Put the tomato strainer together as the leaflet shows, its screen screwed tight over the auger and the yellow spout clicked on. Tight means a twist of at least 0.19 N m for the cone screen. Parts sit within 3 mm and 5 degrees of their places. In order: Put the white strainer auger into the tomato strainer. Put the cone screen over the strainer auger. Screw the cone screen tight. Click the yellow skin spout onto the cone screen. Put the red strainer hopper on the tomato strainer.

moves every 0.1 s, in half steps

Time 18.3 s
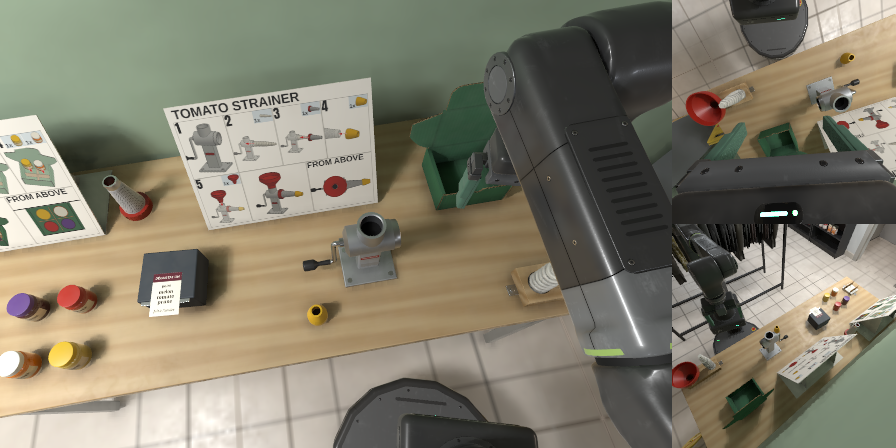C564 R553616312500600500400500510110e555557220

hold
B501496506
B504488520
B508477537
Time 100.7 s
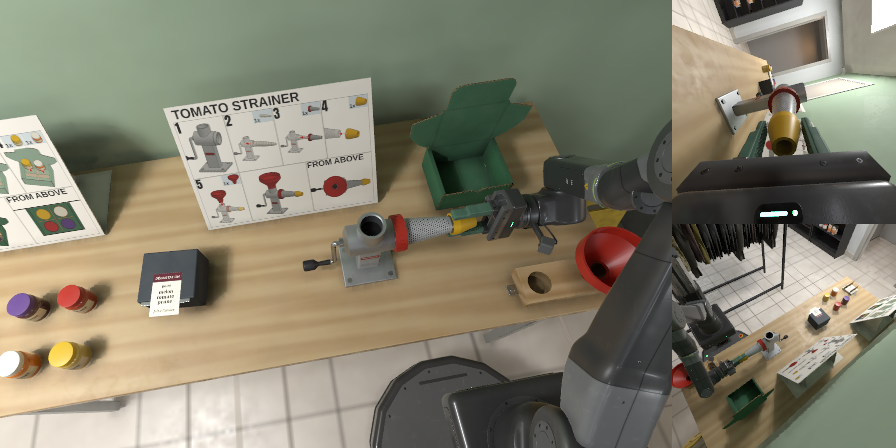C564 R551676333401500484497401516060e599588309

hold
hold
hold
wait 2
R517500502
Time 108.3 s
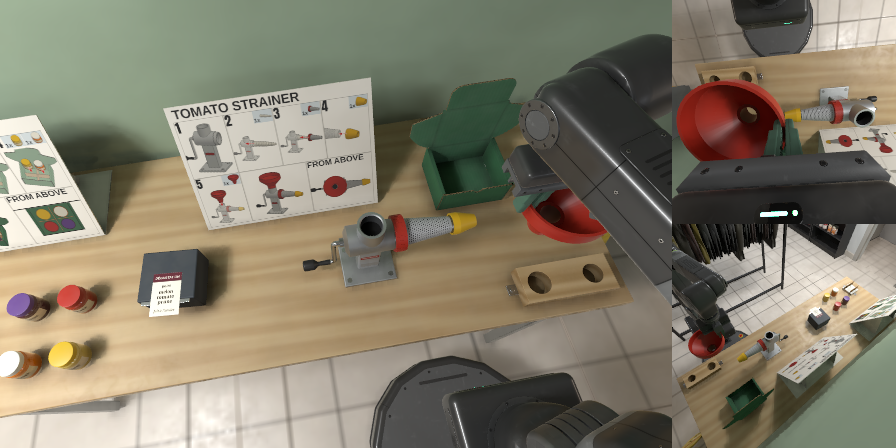C564 R565630319501600500401501484004e588557231

R395480507
R393488511
R393494511
R394498508
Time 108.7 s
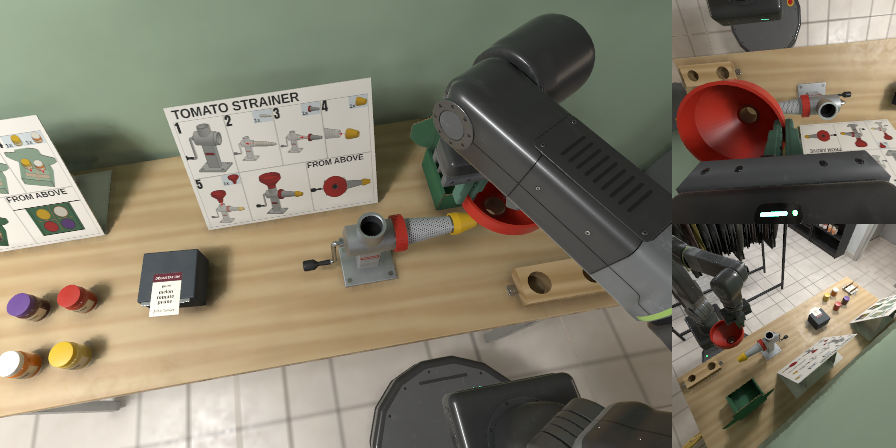C564 R539625321500600500401500483004e582557239

R393504506
R394510508
R394514508
R397520508
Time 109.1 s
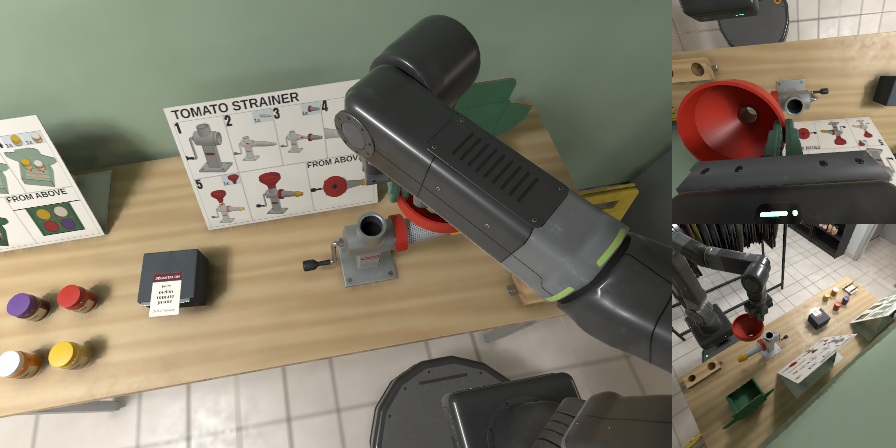C564 R516627322500600500401500483004e571559248

R405524506
R417526505
R437524504
R458518502
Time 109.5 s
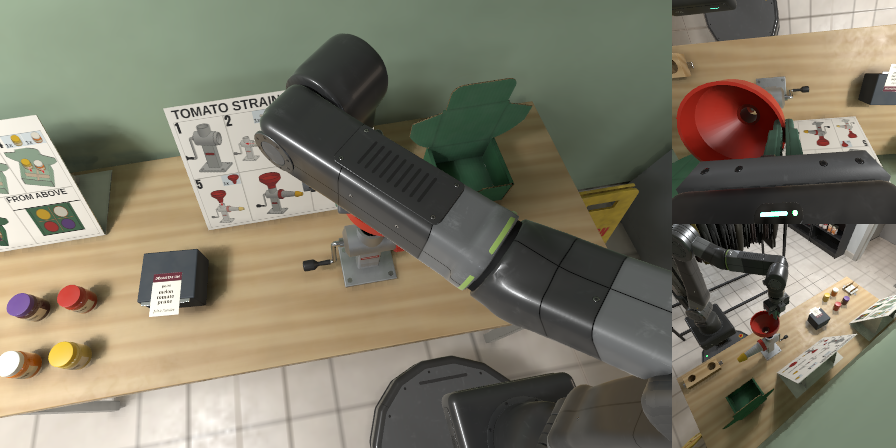C564 R497632323500600500401500483004e559562255

R480510501
R493504501
hold
R502500499
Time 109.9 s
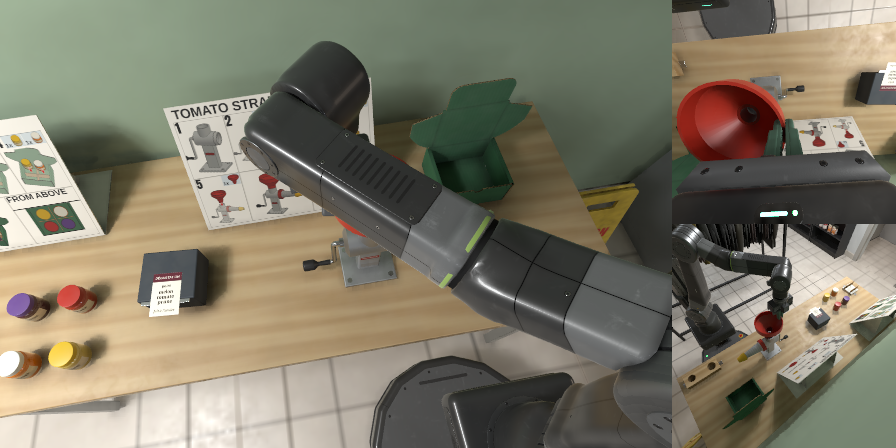C564 R494634324500600500401500483004e557563256

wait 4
R504496499
R507496499
hold
hold
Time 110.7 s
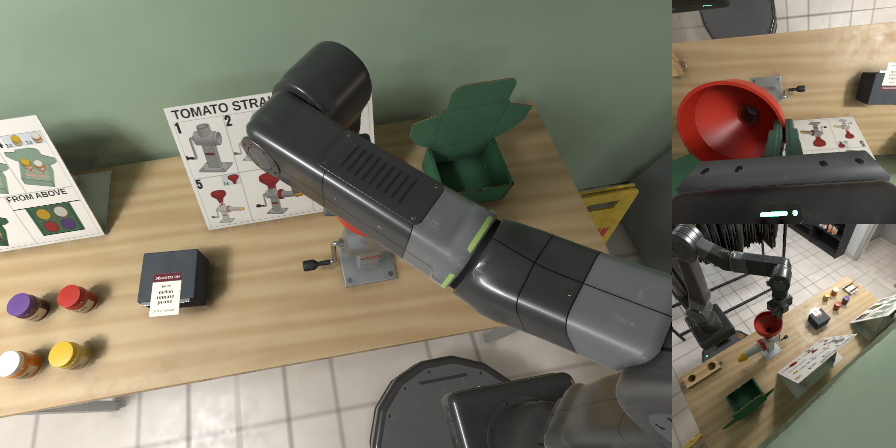C564 R495634324500600500401500483004e558563256

R502498499
hold
R502502499
R502510499500502497500
R502518499
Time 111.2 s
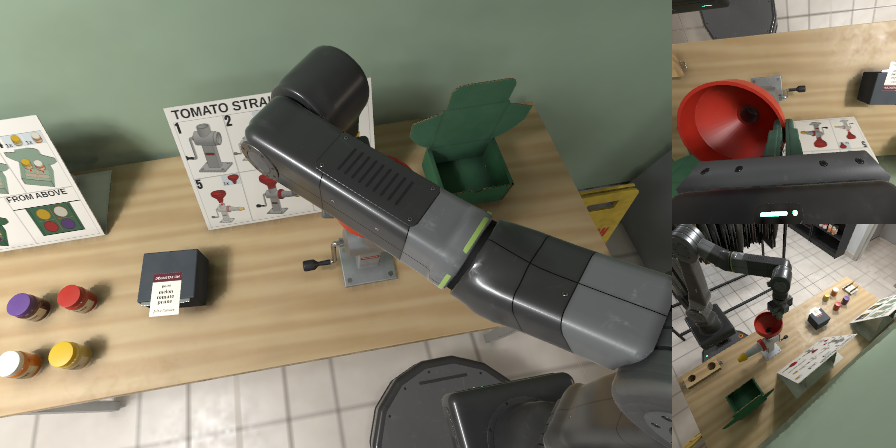C564 R494636324501600500401501484004e557563256

R502524499
R504526499
R504524499
R502520499
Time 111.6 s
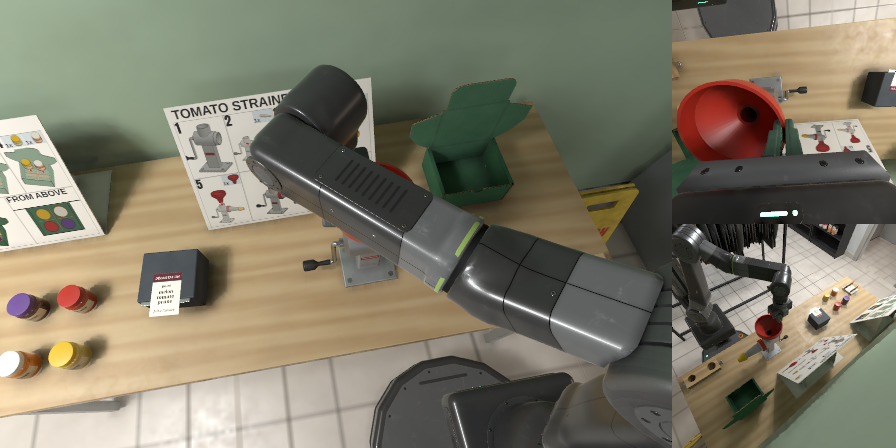C564 R495642324501600500401501484004e556564257

R502516499
R502512499
R504506499
R504504499
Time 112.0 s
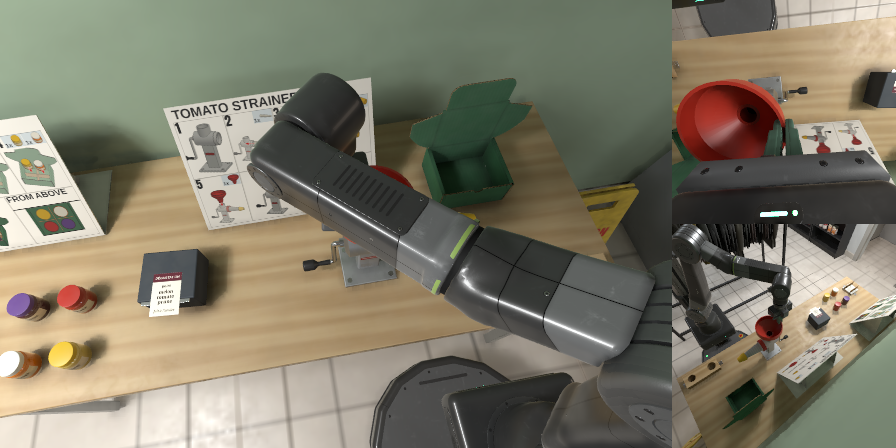C564 R494643323501600501401501484004e555564257

hold
hold
R504506499498500501521
hold
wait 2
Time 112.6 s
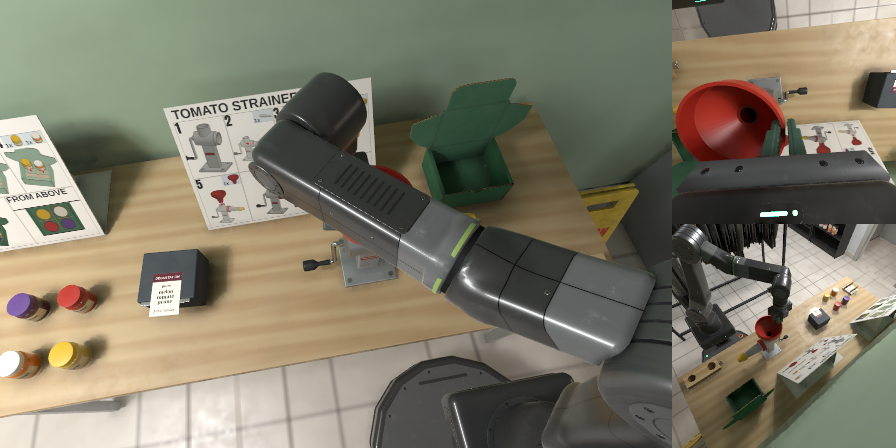C564 R495644324501600500401501484021e555564257

R502500499
hold
hold
hold
R503480498
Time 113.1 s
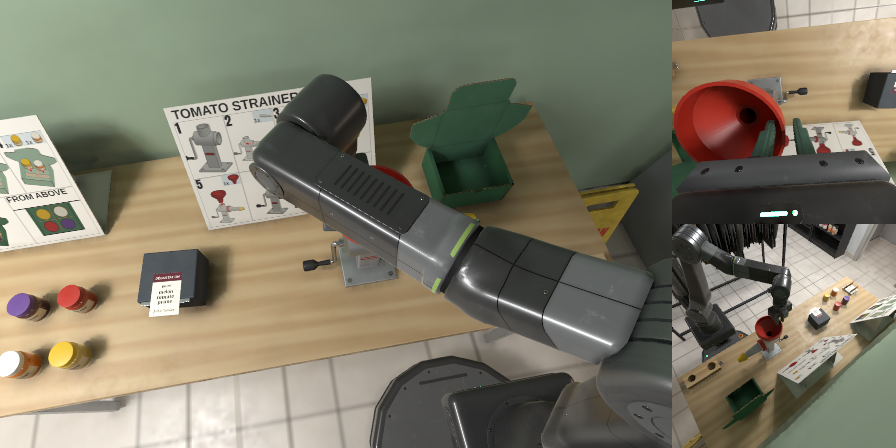C564 R494644324500600500401500484025e555564257

R503460498500500500516
R503448495
R504444489500500500540
R505448483
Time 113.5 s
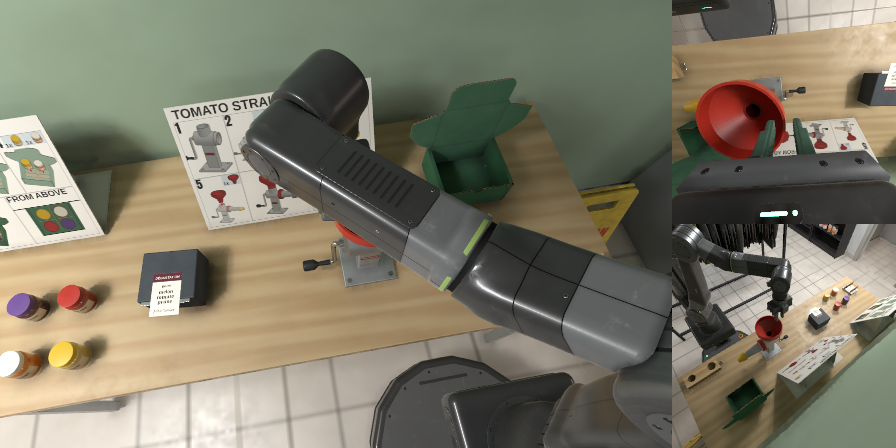C564 R495634322501600500401500484034e557563256

R505456481500500500540
R505462481500500500534
R506466482500500500533
R505470483
